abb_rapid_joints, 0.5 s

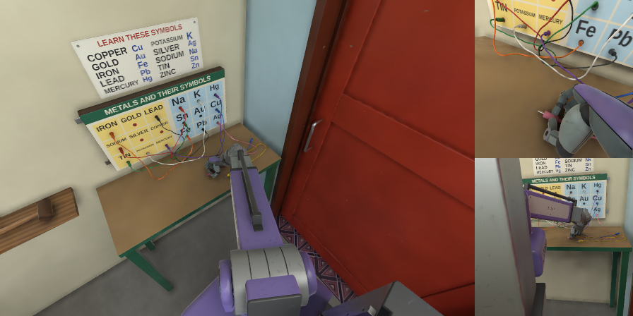R joints 38 70 86 43 -57 -42, 579 -240 -3, -1 42 -91, 99 -12 -6, 0, tips 19 37 104, 21 56 103, 6 33 79, -8 28 68, -16 30 60. Torso joints 656. Base. Camera 11 116 855, 48 -46 -74, -69 -72 0
MoveAbsJ [37.8,69.6,85.8,43.0,-56.6,-42.5], vmax, fine, tool0;
g_MoveTo 0.0;
Set_thumb [18.7,36.5,104.4];
Set_index [21.1,55.9,102.6];
Set_middle [6.4,32.9,78.8];
Set_ring [-8.0,28.3,68.4];
Set_little [-16.3,30.3,59.8];
Set_torso [656.5];
Set_base [0.0,0.0,0.0];

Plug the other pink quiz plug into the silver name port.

MoveAbsJ [37.4,70.2,84.9,43.6,-57.5,-40.6], vmax, fine, tool0;
Set_thumb [18.2,45.3,98.9];
Set_index [21.2,47.5,98.1];
Set_middle [6.5,31.2,72.3];
Set_ring [-8.0,28.3,64.4];
Set_little [-16.2,31.4,57.5];
Set_base [0.2,0.0,0.0];
